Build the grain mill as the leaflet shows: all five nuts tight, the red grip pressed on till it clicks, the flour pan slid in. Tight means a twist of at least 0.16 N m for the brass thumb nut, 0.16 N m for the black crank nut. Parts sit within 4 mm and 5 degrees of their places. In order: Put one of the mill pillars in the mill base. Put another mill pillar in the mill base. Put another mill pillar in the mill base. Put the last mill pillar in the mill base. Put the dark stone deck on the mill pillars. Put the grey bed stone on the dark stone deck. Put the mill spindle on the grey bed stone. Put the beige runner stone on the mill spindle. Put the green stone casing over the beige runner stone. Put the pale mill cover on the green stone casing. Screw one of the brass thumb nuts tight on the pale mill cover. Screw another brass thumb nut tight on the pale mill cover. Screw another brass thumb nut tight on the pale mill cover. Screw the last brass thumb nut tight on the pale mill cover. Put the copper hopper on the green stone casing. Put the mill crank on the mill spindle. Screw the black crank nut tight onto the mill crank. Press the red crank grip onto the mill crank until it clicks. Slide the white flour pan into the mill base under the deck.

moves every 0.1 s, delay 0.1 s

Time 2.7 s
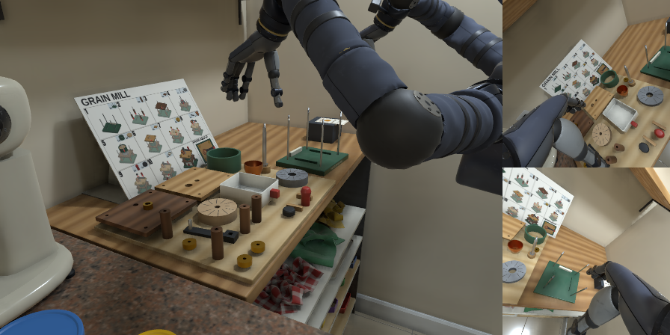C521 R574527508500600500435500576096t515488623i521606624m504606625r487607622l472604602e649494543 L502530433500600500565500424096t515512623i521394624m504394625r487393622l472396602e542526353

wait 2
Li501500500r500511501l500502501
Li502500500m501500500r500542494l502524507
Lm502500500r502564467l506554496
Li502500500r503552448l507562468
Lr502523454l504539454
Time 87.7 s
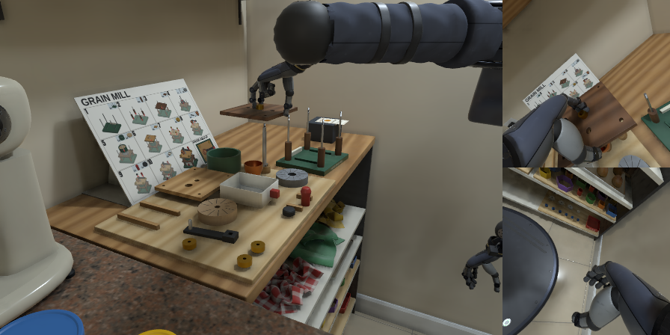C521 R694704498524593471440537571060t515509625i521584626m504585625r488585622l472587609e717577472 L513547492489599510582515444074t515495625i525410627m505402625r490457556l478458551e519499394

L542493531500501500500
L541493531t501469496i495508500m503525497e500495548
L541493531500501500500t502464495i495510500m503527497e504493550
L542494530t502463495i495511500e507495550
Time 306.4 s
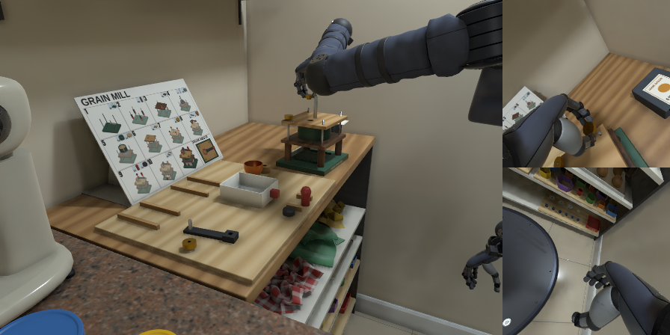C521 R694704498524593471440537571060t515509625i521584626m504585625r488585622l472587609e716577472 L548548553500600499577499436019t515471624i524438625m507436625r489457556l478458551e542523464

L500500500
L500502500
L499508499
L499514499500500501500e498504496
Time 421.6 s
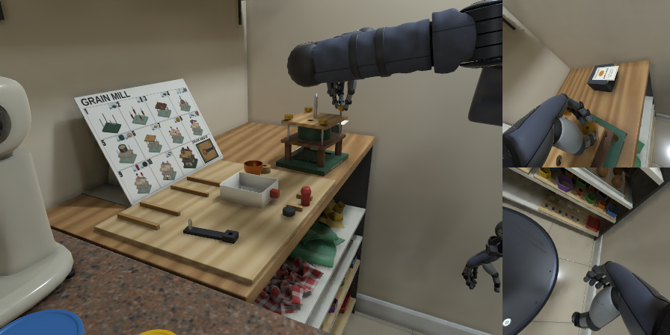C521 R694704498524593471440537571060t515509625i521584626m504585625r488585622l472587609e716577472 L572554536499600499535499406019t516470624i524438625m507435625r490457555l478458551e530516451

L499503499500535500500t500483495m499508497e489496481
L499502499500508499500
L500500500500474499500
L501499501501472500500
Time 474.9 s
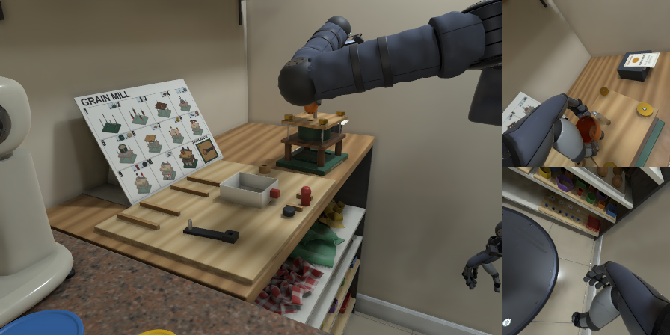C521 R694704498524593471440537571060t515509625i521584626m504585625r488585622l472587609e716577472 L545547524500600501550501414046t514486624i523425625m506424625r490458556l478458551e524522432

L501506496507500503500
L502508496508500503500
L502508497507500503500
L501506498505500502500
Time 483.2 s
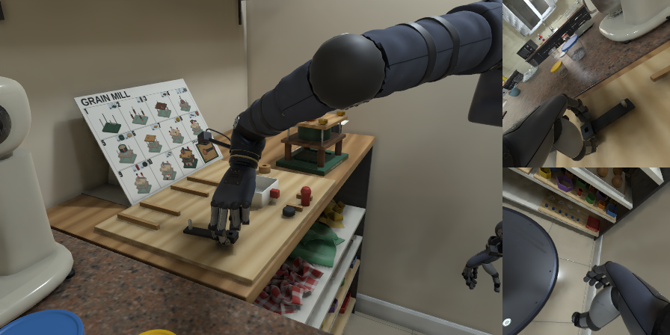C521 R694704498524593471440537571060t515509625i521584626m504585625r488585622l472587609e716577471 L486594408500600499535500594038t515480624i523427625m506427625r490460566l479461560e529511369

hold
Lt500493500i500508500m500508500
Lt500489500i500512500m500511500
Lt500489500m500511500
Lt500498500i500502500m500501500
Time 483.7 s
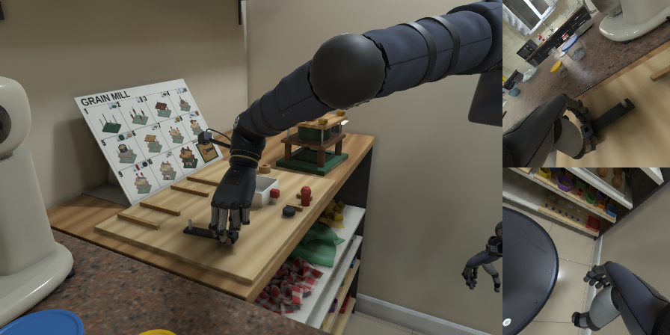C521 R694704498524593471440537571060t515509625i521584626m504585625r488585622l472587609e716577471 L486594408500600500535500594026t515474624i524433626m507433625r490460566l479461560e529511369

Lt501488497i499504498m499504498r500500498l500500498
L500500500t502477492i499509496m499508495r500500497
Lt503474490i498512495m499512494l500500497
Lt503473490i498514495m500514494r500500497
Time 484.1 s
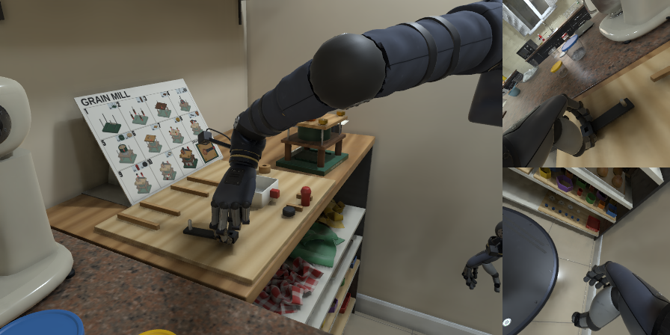C521 R694704498524593471440537571060t515509625i521584626m504585625r488585622l472587609e716577471 L486594408500600500535500594022t515472624i523435625m506435625r490460565l479461559e529511369

Lt502475491i498515496r500500497l501499497
hold
Lm499513495r500500497l501499498
Lt502474490l500500498
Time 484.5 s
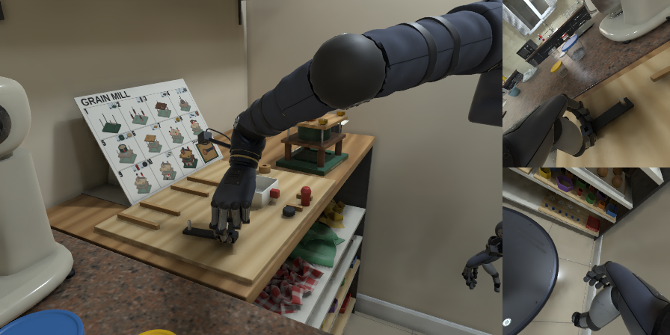C521 R694704498524593471440537571060t515509625i521584626m504585625r488585622l472587609e716577471 L486594408500600500535500594020t515471624i524436625m507436624r490460562l479460555e529511369

Lr500499497l500500498
hold
L500497500r500499498l500499498
L500493500
L501487500
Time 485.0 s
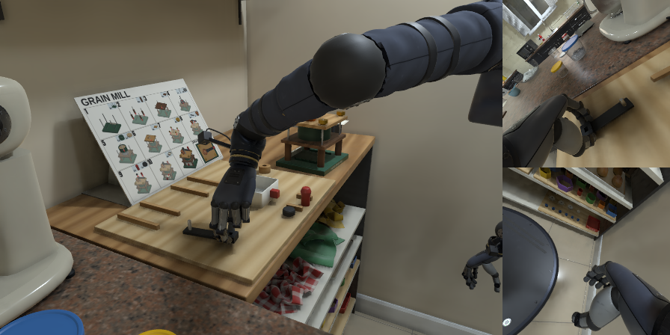C521 R694704498524593471440537571060t515509625i521584626m504585625r488585622l472587609e716577471 L486593408500600499535500594020t515471624i524436625m506436625r490459558l479459552e529511369

L501481500r499499499l500499499
L500478500
L500480500
L500486500r500498499
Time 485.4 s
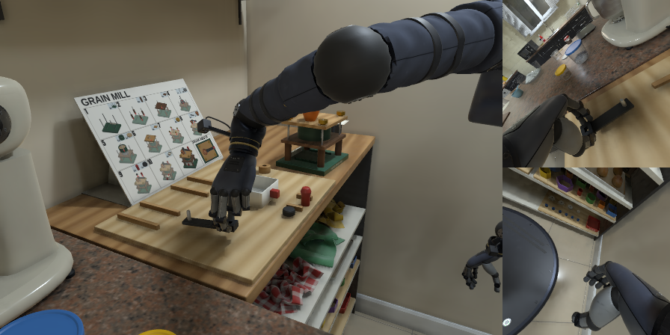C521 R694704498524593471440537571060t515509625i521584626m504585625r488585622l472587609e716577471 L486586408500600500535500594020t515471624i524436626m506436625r490458557l478458551e530508367

hold
L500499500
hold
hold
hold
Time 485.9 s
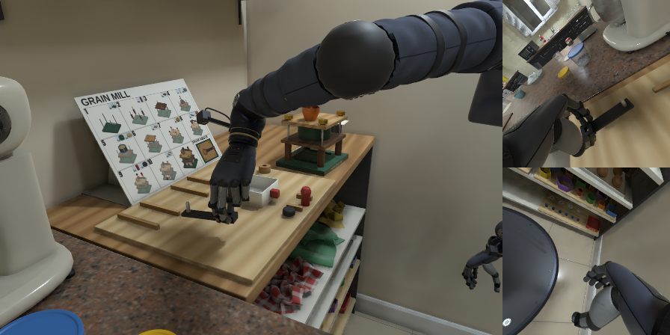C521 R694704498524593471440537571060t515509625i521584626m504585625r488585622l472587609e716577471 L486582408500600500535500594020t515471624i524436626m506436625r490457556l478458551e531507366

L500491503500502500500
L500483508500506500500
L500477519500511501500
L500476531500514501500e494499508
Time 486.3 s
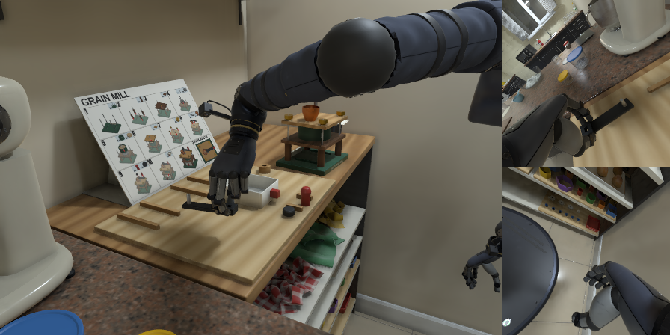C521 R694704498524593471440537571060t515509625i521584626m504585625r488585622l472587609e716577471 L486578410500600499541500591020t515471624i524436626m506436625r490457556l478458551e531507365

L499479540500517500500
L498483545500518500500
L499487547500518500500
L500488548500518501500
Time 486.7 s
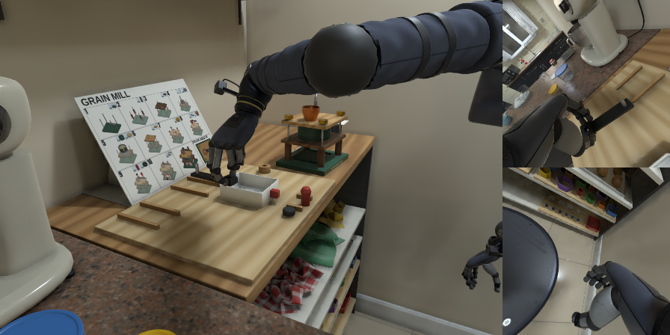C521 R694704498524593471440537571060t515509625i521584626m504585625r488585622l472587609e716577471 L485569428500600500563500578020t515471624i524436626m506436625r490457556l478458551e527508371

L502487548500518501500
L505485549501517501500
L507484549501517500500
L509483548500518500500e492500528
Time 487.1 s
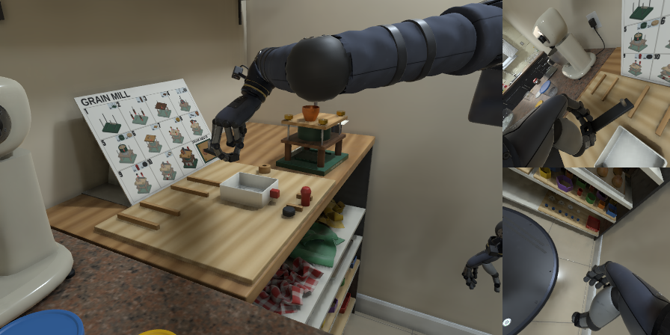C521 R694704498524593471440537571060t515509625i521584626m504585625r488585622l472587609e716577471 L486563449499600500581501559020t515471624i524436626m506436625r490457556l478458551e523511383

L511481547500517500500e492496530
L513480547501516501500
L516478545501516501500
L517477544501516500500
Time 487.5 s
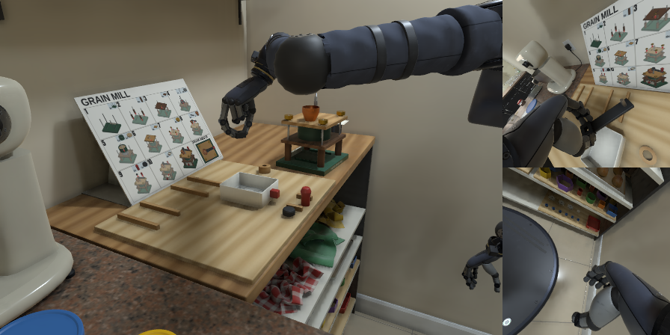C521 R694704498524593471440537571060t515509625i521584626m504585625r488585622l472587609e717577471 L491555470498600501593501536020t515471624i524436626m506436625r490457556l478458551e519511396

L518477543500515500500
L520477543500515500500
L523476542501515500500e500492531
L525477540501514500500e501489531
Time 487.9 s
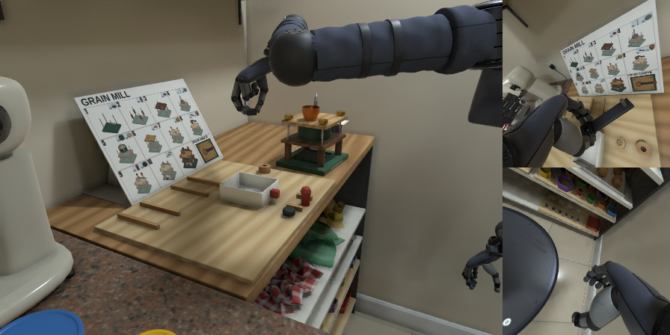C521 R694704498524593471440537571060t515509625i521584626m504585625r488585622l472587609e717577471 L499545489499600501599501514020t515471624i524436626m506436625r490457556l478458551e518509410

L527478538501514501500e502490529
L530479537501514500500e504492531
L533478535501514500500e505490530
L535479533501514500500e505481527
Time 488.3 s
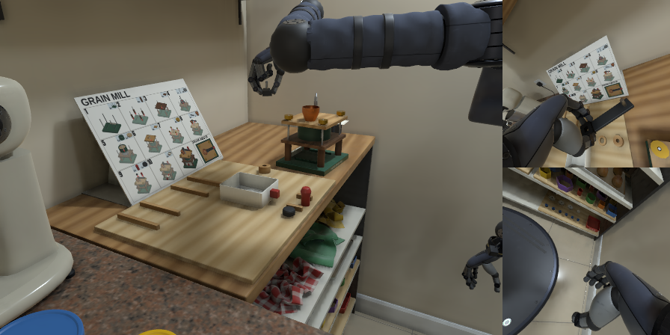C521 R694704498524593471440537571060t515509625i521584626m504585625r488585622l472587609e716577472 L510536504499600502600501495020t515471624i524436626m506436625r490457556l478458551e519505424

Re501501499 L538481530501514500500e507477525
L540481528500513500500e508475524
L542483526500513500500e510481526
L543485525501513500500e511487526
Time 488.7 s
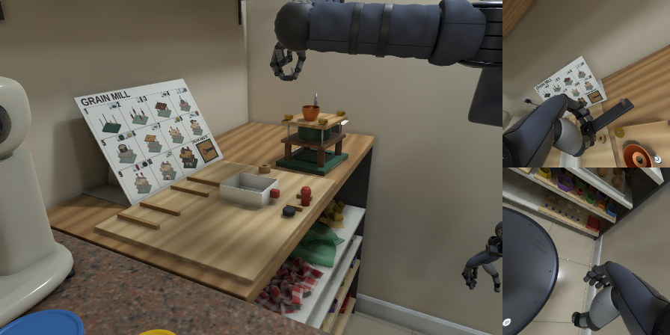C521 R694704498524593471440537571060t515509625i521584626m504585625r488585622l472587609e716577472 L528527519499600503596502472020t515471624i524436626m506436625r490457556l478458551e522496436

L542494523501515500500e510493522
L539502521501517500500
L530512516501517499500
L520519511501516499500
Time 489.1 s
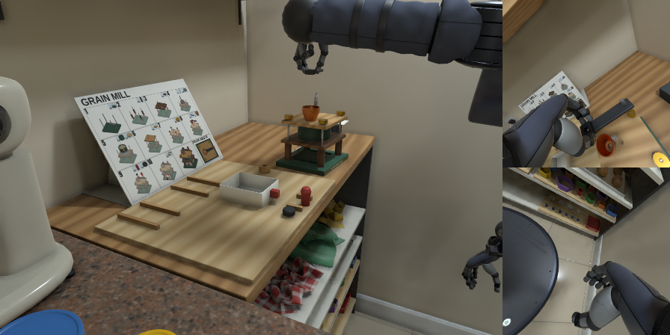C521 R694704498524593471440537571060t515509625i521584626m504585625r488585622l472587609e717577471 L546525529499600504587503451020t515471624i524436626m506436625r490457556l478458551e526492446

L509520505500512500500
L503516502500507500500
L500509500
L500503500501501499500
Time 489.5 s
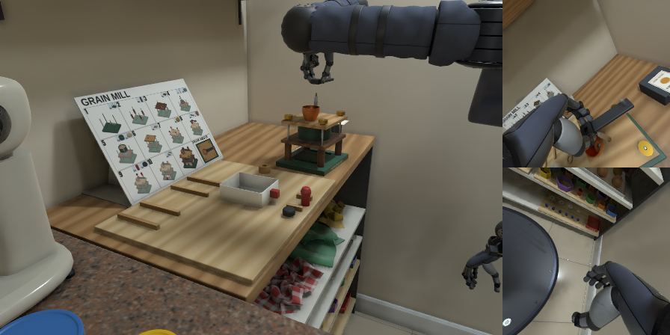C521 R694704498524593471440537571060t515509625i521584626m504585625r488585622l472587609e717577471 L550533531500600504579502438020t515471624i524436626m506436625r490457556l478458551e526497446

hold
hold
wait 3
L499500499
hold
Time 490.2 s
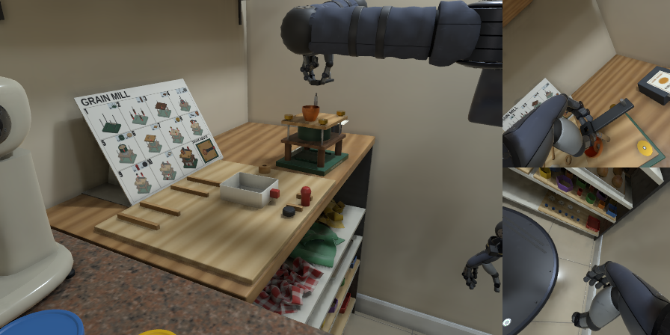C521 R694704498524593471440537571060t515509625i521584626m504585625r488585622l472587609e717577471 L550533531501600504578502438020t515471624i524436626m506436625r490457556l478458551e526498445

L500500500
hold
hold
L501506501500501500500
L501512501
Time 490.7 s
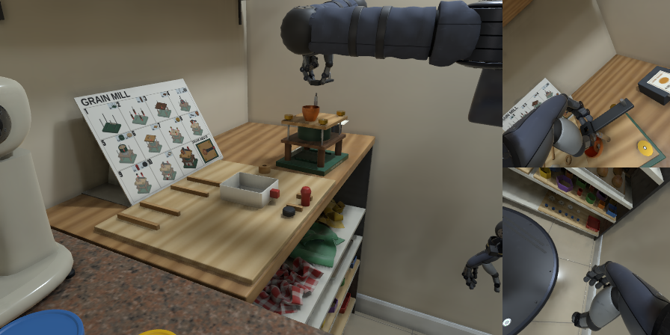C521 R694704498524593471440537571060t515509625i521584626m504585625r488585622l472587609e717577471 L550534531501600505578502438020t515471624i524436626m506436625r490457556l478458551e526498445

L501513501i497515494
L501510501
L501508500
L500507500
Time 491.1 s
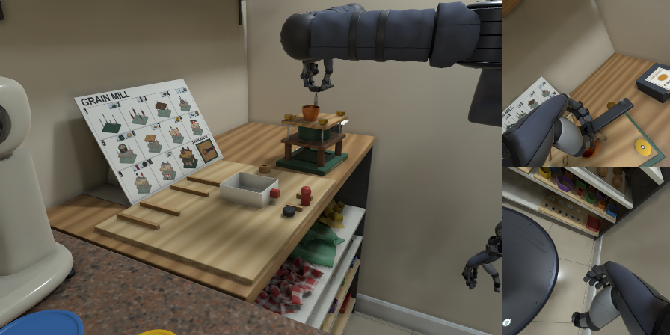C521 R694704498524593471440537571060t515509625i521584626m504585625r488585622l472587609e717577471 L550539532501600504578502437020t515471624i523436625m506436625r490457556l478458551e526501445

L500507500
L500507499
L500507499
L500507500
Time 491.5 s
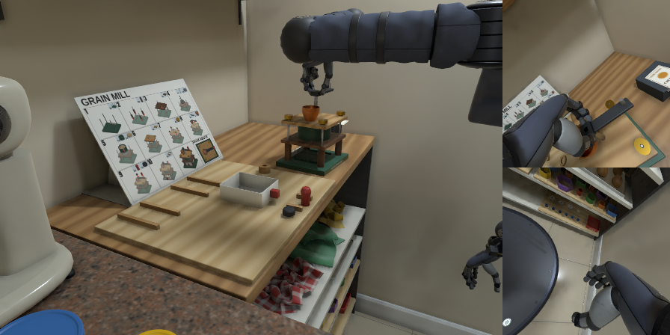C521 R694704498524593471440537571060t515509625i521584626m504585625r488585622l472587609e717577471 L550541531501600504578502437020t515471624i523436625m506436625r490457556l478458551e526502445

hold
hold
hold
L500502500
L500505500
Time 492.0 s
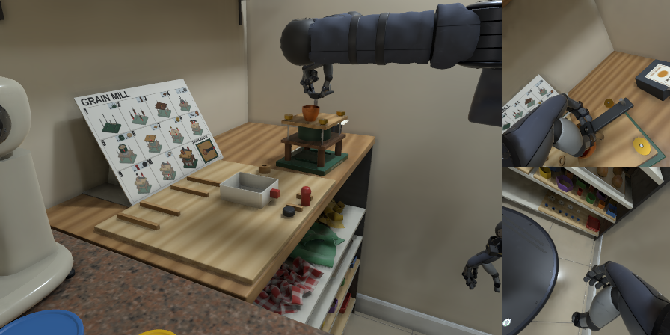C521 R694704498524593471440537571060t515509625i521584626m504585625r488585622l472587609e717577471 L550543531501600504578502437020t515471624i523436625m506436625r490457556l478458551e526503445

L500506500e500499500
L500505500
hold
hold
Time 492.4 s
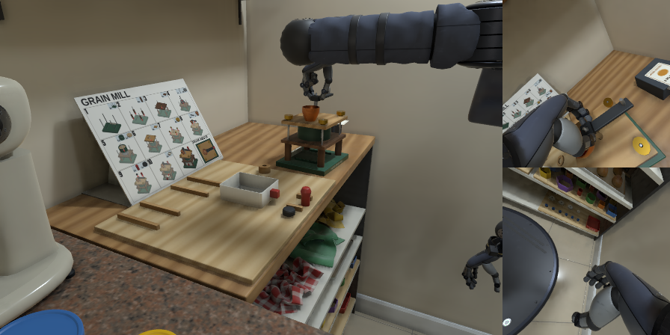C521 R694704498524593471440537571060t515509625i521584626m504585625r488585622l472587609e717577471 L550545532501600504578502437020t515471624i523436625m506436625r490457556l478458551e526504445

hold
Lt501486496i500507498m500506498
Lt499500500i500501500m500501500
Lt500501500i500498500m500499500
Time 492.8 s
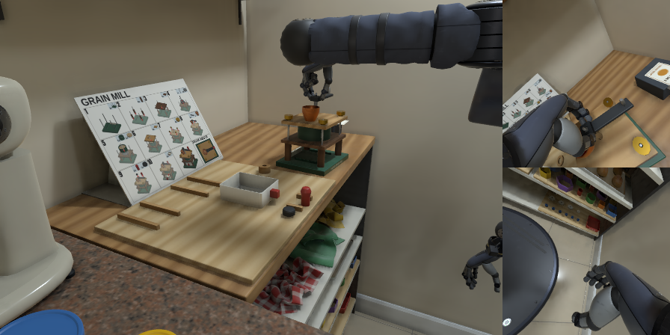C521 R694704498524593471440537571060t515509625i521584626m504585625r488585622l472587609e717577471 L550546532501600504578502437020t515471624i523436625m506436625r490457556l478458551e526504445

Lt500502500i499497500m500497500
Lt500503500i499496500m500496500
Lt500505500i500495500m500495500r500501502l500501501
Li501497500r500504504l501503503
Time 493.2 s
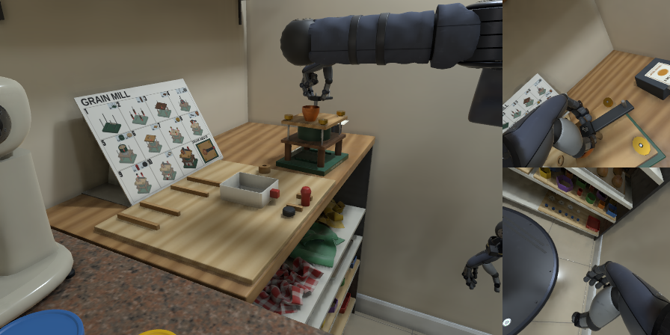C521 R694704498524593471440537571060t515509625i521584626m504585625r488585622l472587609e717577471 L550546532501600504578502437026t515474624i522432625m506433625r490457556l478458551e526504445

Lt500502500i501498500r500501505l500501504
Lm500499500r500501503l500501503
Lr500499505l500501506
hold
